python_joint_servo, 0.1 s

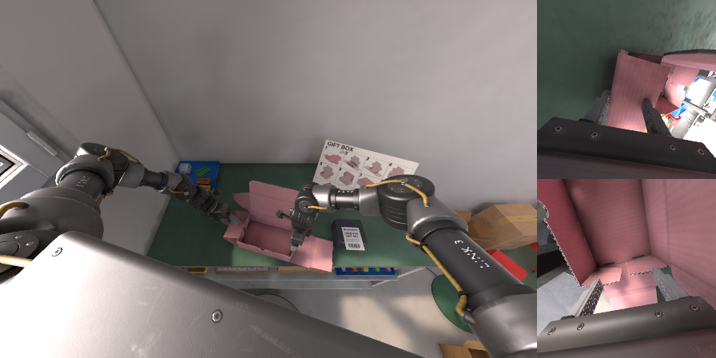R joints 70 -3 -117 78 -60 -15 81, 428 -7 876, 1 1 -100, 100 1 1, 87. L joints 63 50 -120 87 -16 15 126, 418 279 863, 1 -60 -80, 2 -80 60, 55. Torso joints 935. Base. Camera 120 22 1625, 60 18 -78, 29 -96 0
right.servo_j([1.217, -0.052, -2.044, 1.362, -1.049, -0.260, 1.421])
right.gripper.move(0.087)
left.servo_j([1.091, 0.868, -2.094, 1.519, -0.287, 0.265, 2.205])
left.gripper.move(0.055)
torso.move(0.935)
base.move(0.000, 0.000, 0.000)

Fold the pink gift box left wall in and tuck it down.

right.servo_j([1.198, -0.055, -2.056, 1.328, -1.032, -0.251, 1.396])
right.gripper.move(0.088)
left.servo_j([1.159, 0.822, -2.105, 1.626, -0.399, 0.067, 2.268])
torso.move(0.934)
